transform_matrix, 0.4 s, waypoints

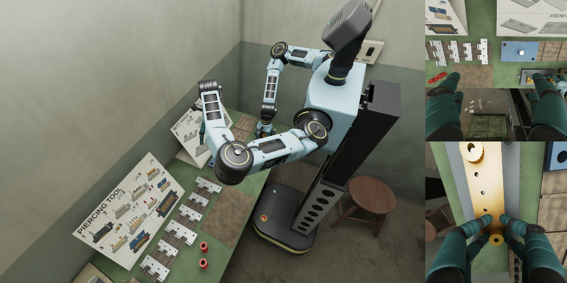R 289 -88 69, 0 0 -100, 100 -9 0, 11, tips 19 -13 131, 19 13 131, -19 19 132, -19 -19 133. L 424 237 362, 0 0 -100, 0 -100 0, 112, tips 19 66 131, 19 -66 131, -19 -66 131, -19 66 131. Base. Camera 84 742 1002, 37 -54 -75, -87 -49 -8
right matrix: 0.089 0.996 -0.002 0.289 0.996 -0.089 -0.002 -0.088 -0.002 -0.001 -1.000 0.069; gripper: 0.011; thumb: 0.019 -0.013 0.131; index: 0.019 0.013 0.131; middle: -0.019 0.019 0.132; ring: -0.019 -0.019 0.133
left matrix: 1.000 0.000 -0.002 0.424 0.000 -1.000 0.000 0.237 -0.002 0.000 -1.000 0.362; gripper: 0.112; thumb: 0.019 0.066 0.131; index: 0.019 -0.066 0.131; middle: -0.019 -0.066 0.131; ring: -0.019 0.066 0.131
base: 0.000 0.000 0.000

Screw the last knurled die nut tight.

right matrix: 0.890 0.456 -0.007 0.304 0.456 -0.890 0.000 -0.099 -0.006 -0.003 -1.000 0.068; gripper: 0.000; thumb: 0.019 0.009 0.116; index: 0.019 -0.023 0.105; middle: -0.019 -0.023 0.102; ring: -0.019 0.024 0.102
left matrix: 1.000 0.000 -0.002 0.424 0.000 -1.000 0.000 0.236 -0.002 0.000 -1.000 0.362
